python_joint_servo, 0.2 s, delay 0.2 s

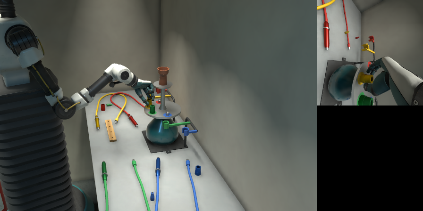R joints 16 11 106 10 -73 -42, 544 -311 223, 32 -42 -85, 82 57 2, 30, tips 15 24 125, 24 69 126, 6 69 125, -10 41 60, -22 40 55. Torso joints 432. Base. Camera -152 -1604 922, 45 77 -44, 87 -50 1
arm.servo_j([0.275, 0.200, 1.854, 0.183, -1.276, -0.733])
arm.gripper.move(0.030)
arm.move_thumb(0.015, 0.024, 0.125)
arm.move_index(0.024, 0.069, 0.126)
arm.move_middle(0.006, 0.069, 0.125)
arm.move_ring(-0.010, 0.041, 0.060)
arm.move_little(-0.022, 0.040, 0.055)
torso.move(0.432)
base.move(0.000, 0.000, 0.000)

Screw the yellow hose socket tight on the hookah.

arm.servo_j([0.309, 0.525, 1.781, 0.987, -1.323, -1.321])
arm.gripper.move(0.028)
arm.move_thumb(0.015, 0.026, 0.125)
arm.move_index(0.023, 0.069, 0.126)
arm.move_middle(0.006, 0.068, 0.126)
arm.move_ring(-0.010, 0.039, 0.064)
arm.move_little(-0.021, 0.039, 0.058)
